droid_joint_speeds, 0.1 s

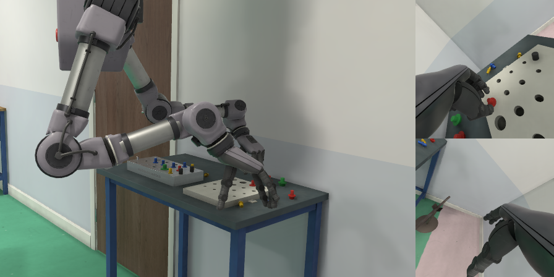R joints -25 12 134 0 -72 0, 335 -329 159, 1 -19 -98, 100 8 -1, 96, tips 15 -12 123, 26 105 124, 5 106 125, -16 106 122, -40 102 103. L joints 24 16 69 52 -79 -69, 547 296 65, 1 -5 -100, -49 87 -5, 25, tips 15 -27 125, 22 -67 125, 5 -66 125, -11 -40 66, -27 -38 59. Torso joints 614. Base. Camera 21 -1318 500, 21 96 -18, 98 -21 3

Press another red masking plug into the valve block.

[0.00, 0.03, 0.00, 0.01, 0.00, 0.02, 0.00, 0.000, 0.000, 0.000, 0.000, 0.000, 0.000, 0.000, 0.000, 0.000, 0.000, 0.000, 0.000, 0.000, 0.000, 0.000, 0.07, -0.10, -0.16, -0.12, 0.11, -0.01, 0.75, 0.000, 0.000, 0.000, 0.000, 0.000, 0.000, 0.000, 0.000, 0.000, 0.000, 0.000, 0.000, 0.000, 0.000, 0.000, 0.000, 0.000, 0.000, 0.00]
